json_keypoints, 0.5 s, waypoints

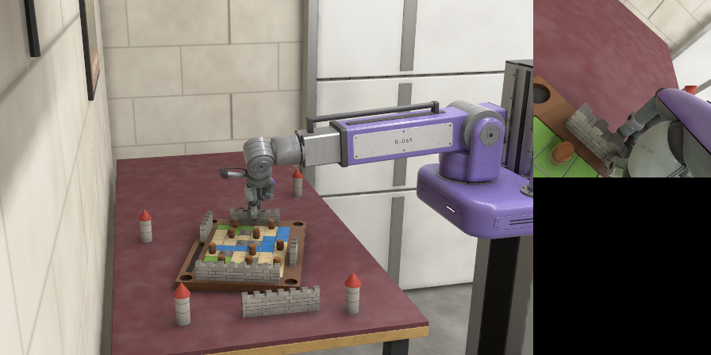R 590 -133 50, -2 -2 -100, -21 -98 3, 9, tips 15 35 122, 24 59 122, 5 57 123, -8 29 64, -17 31 56. Base. Camera 910 1408 672, -21 -92 -32, -97 23 -1
{"arm": {"points": [591.4, -130.3, 169.7, 592.5, -119.0, 49.4, 586.5, -147.1, 50.1], "thumb": [15.4, 34.5, 122.0], "index": [23.5, 59.4, 122.3], "middle": [5.3, 57.3, 123.2], "ring": [-8.2, 29.0, 64.2], "little": [-17.3, 30.7, 56.3]}, "base": [0.0, 0.0, 0.000]}

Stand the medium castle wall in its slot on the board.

{"arm": {"points": [590.9, -130.5, 169.8, 592.8, -117.9, 49.5, 586.4, -148.0, 50.2], "thumb": [15.4, 33.6, 121.9], "index": [23.6, 60.5, 122.3], "middle": [5.3, 58.4, 123.2], "ring": [-8.6, 29.3, 62.9], "little": [-15.9, 30.7, 56.6]}, "base": [0.6, -0.2, 0.000]}
